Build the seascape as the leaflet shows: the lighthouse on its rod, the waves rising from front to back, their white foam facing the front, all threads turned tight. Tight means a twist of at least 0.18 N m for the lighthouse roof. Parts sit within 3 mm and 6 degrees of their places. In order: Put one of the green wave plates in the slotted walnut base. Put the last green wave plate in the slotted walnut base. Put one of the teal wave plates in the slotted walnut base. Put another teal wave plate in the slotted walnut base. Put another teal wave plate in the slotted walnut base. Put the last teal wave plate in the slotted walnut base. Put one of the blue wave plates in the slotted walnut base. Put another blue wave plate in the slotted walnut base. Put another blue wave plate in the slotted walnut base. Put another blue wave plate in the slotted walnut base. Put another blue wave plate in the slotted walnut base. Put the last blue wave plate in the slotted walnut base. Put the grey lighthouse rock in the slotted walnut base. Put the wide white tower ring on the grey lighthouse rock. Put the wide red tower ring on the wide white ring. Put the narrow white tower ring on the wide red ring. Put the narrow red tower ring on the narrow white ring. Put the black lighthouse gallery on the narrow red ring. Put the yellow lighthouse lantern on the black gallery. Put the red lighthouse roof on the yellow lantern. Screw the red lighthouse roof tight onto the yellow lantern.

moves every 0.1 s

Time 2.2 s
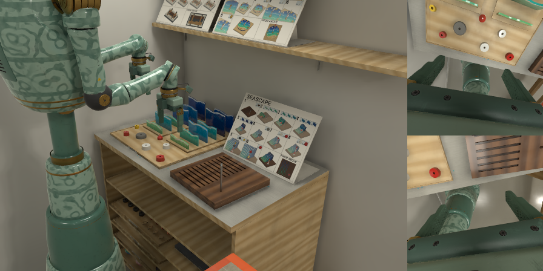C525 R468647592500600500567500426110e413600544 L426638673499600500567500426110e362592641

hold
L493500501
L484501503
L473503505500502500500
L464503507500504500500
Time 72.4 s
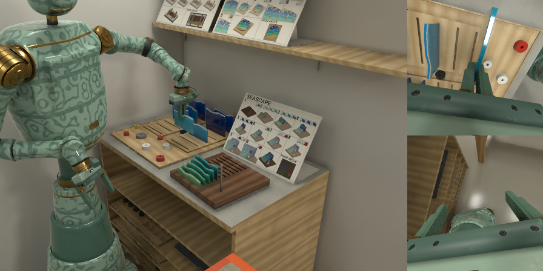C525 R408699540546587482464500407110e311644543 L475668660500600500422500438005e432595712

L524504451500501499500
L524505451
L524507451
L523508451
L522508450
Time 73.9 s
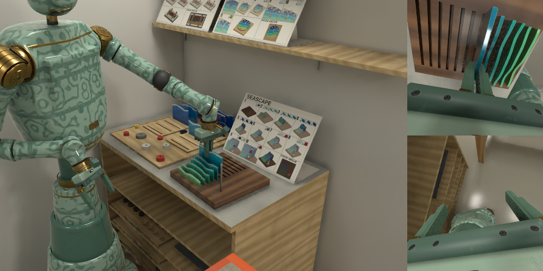C525 R408699540546587482464500407110e311644543 L505683596500600500421500439005e455616647

hold
hold
hold
L499501501499500499500
L499503500498500498500
L499504500497500498500
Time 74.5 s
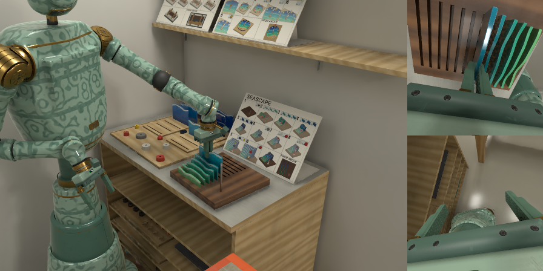C525 R408699540546587482464500407110e311644543 L505685597502600499421501439005e455617648

L500505500497500499500
L500505500498500499500
L499505500499500499500
L499505500
L500505500
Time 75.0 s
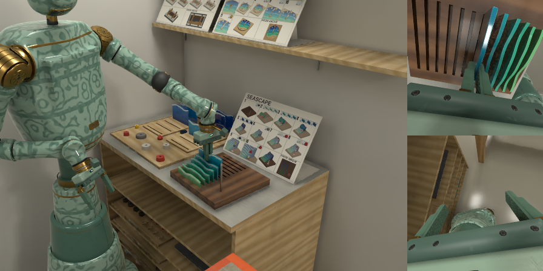C525 R408699540546587482464500407110e311644543 L505688597503600496421500439005e454619650

L500504500
L499504501
L498505502
L499505501
L500504500501500501500
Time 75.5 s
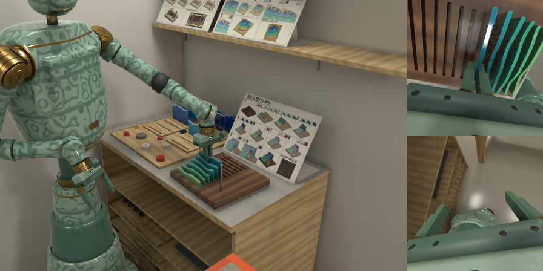C525 R408699540546587482464500407110e311644543 L505690597503600496421500439005e453620649

L501504499502500503500
L501503500502500504500
L502502500500500505500
L501501500499500504500
hold
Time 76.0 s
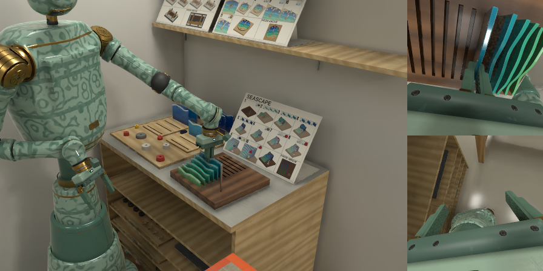C525 R408699540546587482464500407110e311644543 L505692597496600497421495439005e454618643

L500500500
hold
hold
L500500500500500500510
L500500500500500500504
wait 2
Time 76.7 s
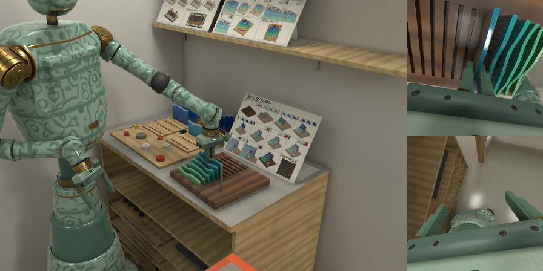C525 R408699540546587482464500407110e311644543 L505692597496600497421495439009e454618643

hold
hold
L499498500502500497500
L498493499504500495500
L498479500
L498465500
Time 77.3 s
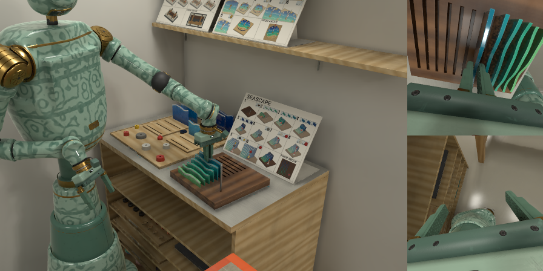C525 R408699540546587482464500407110e311644543 L505686597501600501421501439009e454618646

L499463506
L498469513500500500500
L496474525
L495476536
L493479544500499501500
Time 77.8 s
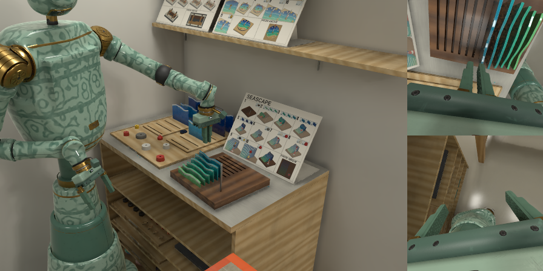C525 R408699540546587482464500407110e311644543 L503670609502600501421502439009e456614661

L491484548
L490492550
L490498552
L491503554
L492504554500499501500
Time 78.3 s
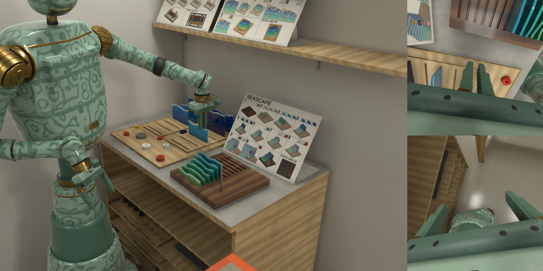C525 R408699540546587482464500407110e311644543 L498668636501600501421501438009e449610685

L492505553
L492505553
L492506553
L493506553
L493508553
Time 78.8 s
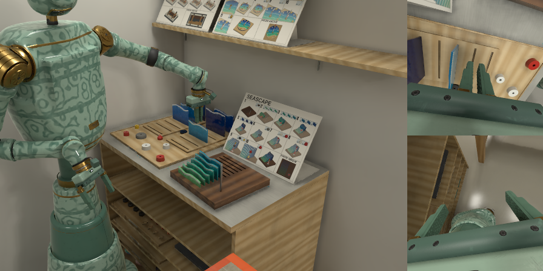C525 R408699540547587482464500407110e311644543 L494671661501600500422501438009e438603704

L493508552500499501500
L493509548
L494510542
L495512532
L497512522
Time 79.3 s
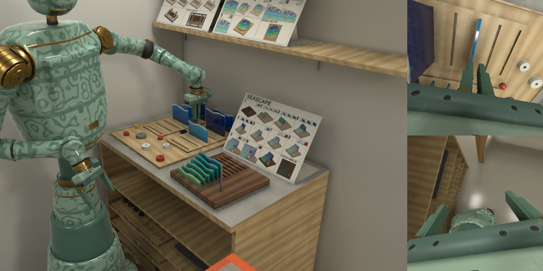C525 R408699540546587482464500407110e311644543 L491677686500600500422500437009e430596713

L499508512
hold
hold
hold
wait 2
Le498504500
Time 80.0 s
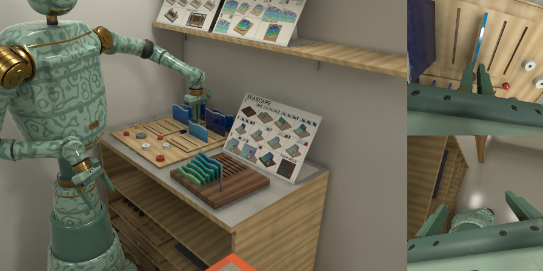C525 R408699540546587482464500407110e311644543 L491678688500600500422500437009e429596713

L499500499e494510500
L499500499e492516499
Le492519497
Le491523495
Le490524494
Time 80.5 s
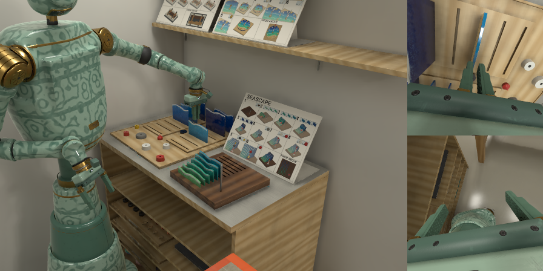C525 R408699540546587482464500407110e311644543 L491678688500600500422500437009e426604712

L500500500500500500500e490526492
L500500499e491528489
Le491529486
Le493522488
hold
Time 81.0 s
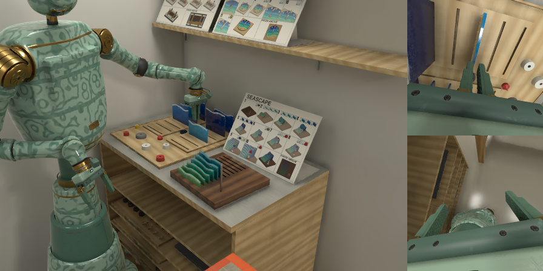C525 R408699540546587482464500407110e311644543 L491678688500600500422500437009e421618707

hold
L500509501500500500513
L501519502
L501524501
L501524500
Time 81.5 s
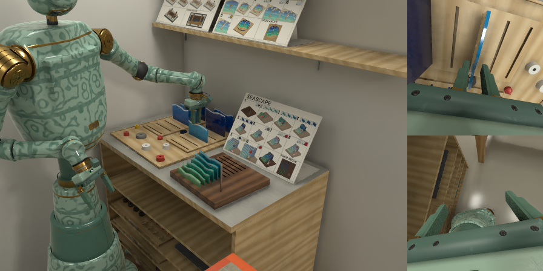C525 R408699540546587482464500407110e311644543 L491683688500600500422500437022e421621704

L500521500
L500516500
L500508500
hold
hold
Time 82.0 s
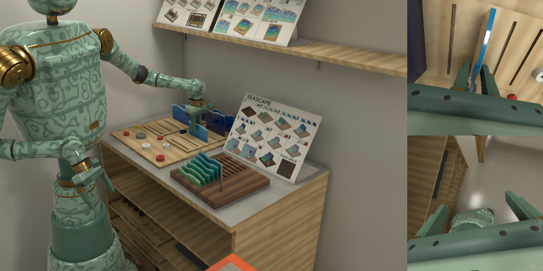C525 R408699540546587482464500407110e311644543 L491692688500600500422500437022e421624701

hold
hold
L500500500500500499478
hold
hold
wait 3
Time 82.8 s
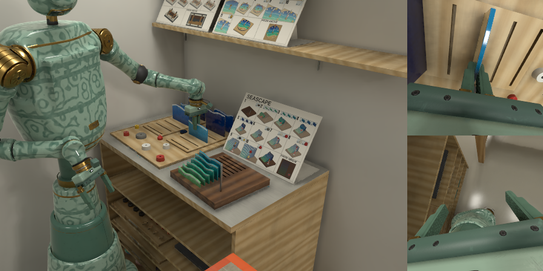C525 R408699540546587482464500407110e311644543 L491692688501600500422500437005e421624701

L500493500e500500500
L500486499
L501482493
L502482484
L505482473
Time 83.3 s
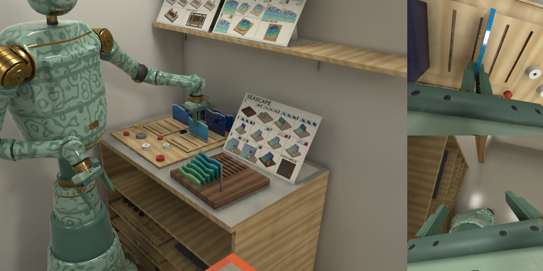C525 R408699540546587482464500407110e311644543 L491685685501600500422501437005e421623702

L507483464
L509483456
L510483451
L510484448e522507473
L510485448500501500500e522507469
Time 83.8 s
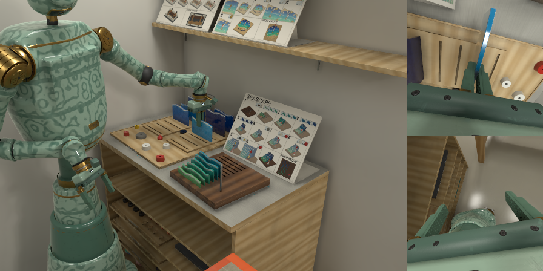C525 R408699540546587482464500407110e311644543 L496677662501600500422501437005e431624693

L510486448e523505468
L510486448e523502466
L510488449e521502464
L511490450
L511497450500501500500
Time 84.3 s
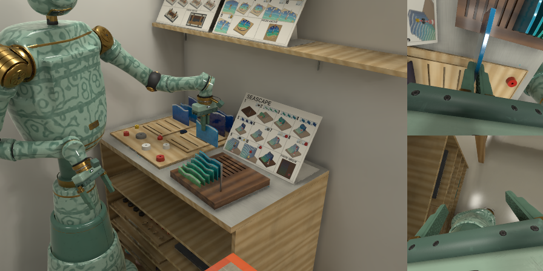C525 R408699540546587482464500407110e311644543 L502671635500600501422500438005e443626674

L511502449
L510506448
L510508449
L509511454
L508515461499501499500
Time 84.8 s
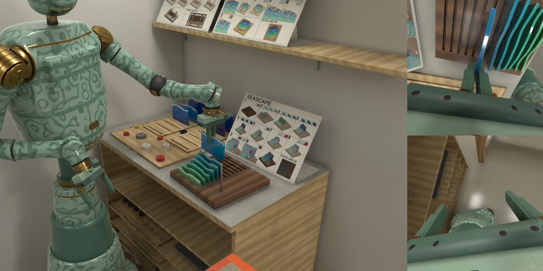C525 R408699540546587482464500407110e311644543 L508674610500600501421500438005e450623650

L505518473
L503518484
L501512494
hold
hold
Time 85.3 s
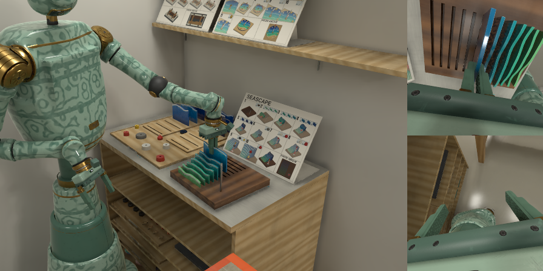C525 R408699540546587482464500407110e311644543 L510681600500600500421500439005e451622642

hold
L500500500
L500502500499500499500
L499503501498500498500
L499505502498500498500
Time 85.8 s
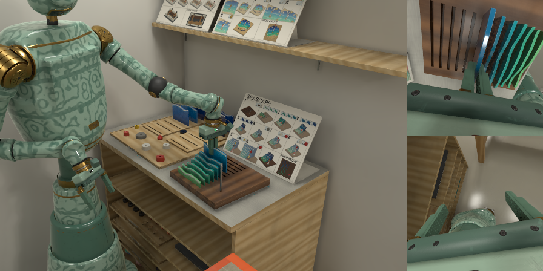C525 R408699540546587482464500407110e311644543 L510682600502600499421501439005e450623643

L499505501498500498500
L499505501498500499500
L500505500
L500504500
L499504500
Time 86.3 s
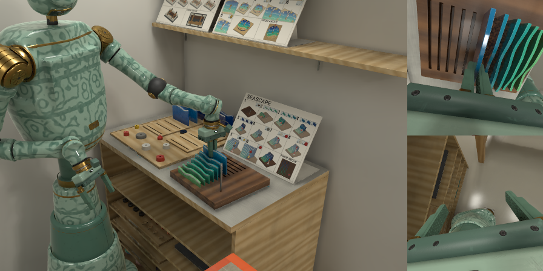C525 R408699540546587482464500407110e311644543 L510685600503600496421500439005e449624644

L499504501
L498505502
L499505502
L500505501501500501500
L501504500502500502500
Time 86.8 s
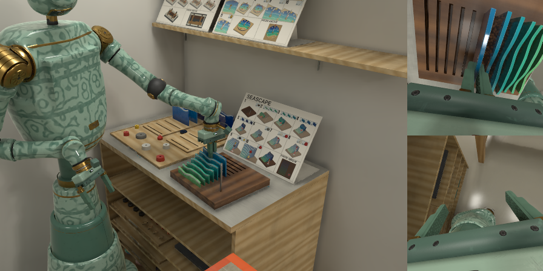C525 R408699540546587482464500407110e311644543 L509688601503600496421500439005e449625644

L501504500502500503500
L502503500501499504500
L502502501500499504500
hold
L501501501500500501500
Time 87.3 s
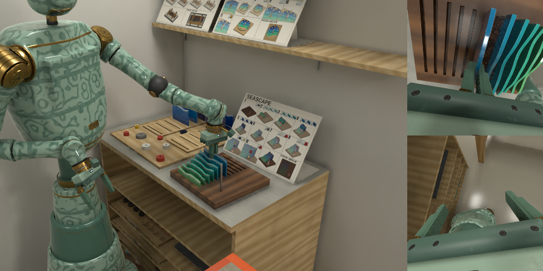C525 R408699540547587482464500407110e311644543 L510689601497600497421495439005e451621639

hold
hold
L500500500500500500500
hold
hold
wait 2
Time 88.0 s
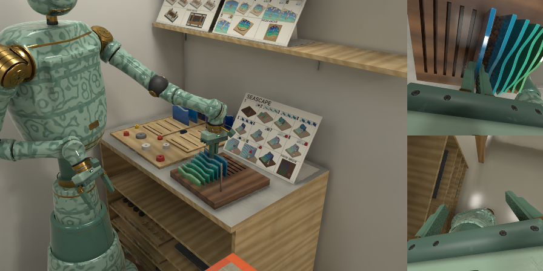C525 R408699540546587482464500407110e311644543 L510689601496600496421494439005e452621639

hold
hold
hold
hold
L500500500500500500510
L500500500500500500504
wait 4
